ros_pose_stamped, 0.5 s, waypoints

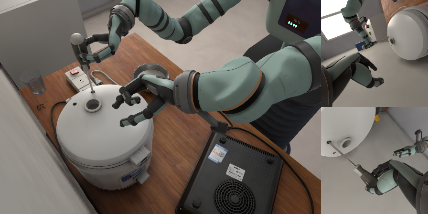R 682 -271 392, 95 -30 -8, 30 95 -5, 23, tips 12 21 104, 19 57 105, 5 56 105. L 723 -46 427, 85 -25 -47, 28 96 0, 15, tips 13 -20 104, 13 -59 105, 5 -37 62. Camera 834 185 778, -39 -45 -80, -76 65 1
right_pose: {position: {x: 0.6825, y: -0.2713, z: 0.3925}, orientation: {x: 0.096, y: 0.728, z: -0.119, w: 0.668}}
right_gripper: {position: 0.0235}
right_thumb: {thumb_x: 0.0120, thumb_y: 0.0205, thumb_z: 0.1042}
right_index: {index_x: 0.0190, index_y: 0.0568, index_z: 0.1050}
right_middle: {middle_x: 0.0048, middle_y: 0.0563, middle_z: 0.1049}
left_pose: {position: {x: 0.7229, y: -0.0462, z: 0.4272}, orientation: {x: 0.122, y: 0.848, z: -0.074, w: 0.511}}
left_gripper: {position: 0.0154}
left_thumb: {thumb_x: 0.0128, thumb_y: -0.0199, thumb_z: 0.1044}
left_index: {index_x: 0.0126, index_y: -0.0590, index_z: 0.1050}
left_middle: {middle_x: 0.0050, middle_y: -0.0368, middle_z: 0.0625}

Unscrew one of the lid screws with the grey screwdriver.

right_pose: {position: {x: 0.6828, y: -0.2751, z: 0.3894}, orientation: {x: -0.044, y: 0.735, z: 0.010, w: 0.677}}
right_gripper: {position: 0.0085}
right_thumb: {thumb_x: 0.0169, thumb_y: 0.0360, thumb_z: 0.1002}
right_index: {index_x: 0.0185, index_y: 0.0490, index_z: 0.1030}
right_middle: {middle_x: 0.0044, middle_y: 0.0492, middle_z: 0.1023}
left_pose: {position: {x: 0.7234, y: -0.0467, z: 0.4267}, orientation: {x: 0.121, y: 0.847, z: -0.074, w: 0.512}}
left_gripper: {position: 0.0151}
left_thumb: {thumb_x: 0.0130, thumb_y: -0.0199, thumb_z: 0.1044}
left_index: {index_x: 0.0124, index_y: -0.0592, index_z: 0.1050}
left_middle: {middle_x: 0.0049, middle_y: -0.0362, middle_z: 0.0620}
